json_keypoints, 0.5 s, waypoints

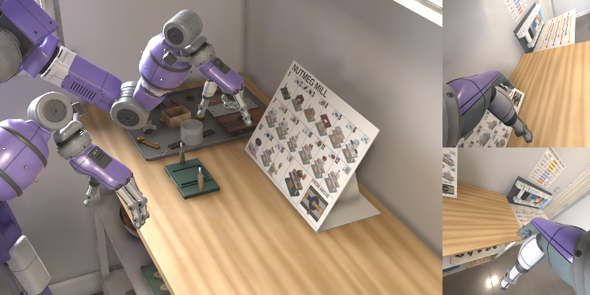R 457 -154 312, 0 0 -100, 100 0 0, 96, tips 15 -12 123, 21 106 124, 4 106 125, -13 107 122. L 530 240 314, 0 0 -100, -100 0 0, 72, tips 15 12 123, 15 -105 124, 6 -43 74, -10 -40 66. Base. Camera 1023 -1071 1120, -30 79 -54, 93 36 0
{"right": {"points": [457.2, -154.4, 432.0, 399.2, -154.4, 312.0, 515.2, -154.4, 312.0], "thumb": [14.9, -12.0, 123.1], "index": [21.1, 105.6, 124.2], "middle": [4.0, 106.3, 125.3], "ring": [-12.5, 106.7, 121.6]}, "left": {"points": [530.0, 239.8, 434.0, 484.0, 239.8, 314.1, 575.7, 239.8, 314.0], "thumb": [15.1, 12.3, 123.0], "index": [15.0, -105.4, 123.7], "middle": [6.1, -43.4, 74.3], "ring": [-9.8, -40.1, 66.3]}, "base": [0.0, 0.0, 0.000]}

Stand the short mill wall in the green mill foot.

{"left": {"points": [494.9, 277.8, 416.7, 457.2, 277.7, 296.8, 532.4, 277.7, 296.7], "thumb": [15.2, 0.2, 124.3], "index": [15.0, -95.4, 125.7], "middle": [6.3, -44.0, 74.7], "ring": [-9.7, -39.9, 66.7]}, "base": [-0.2, 0.1, 0.000]}
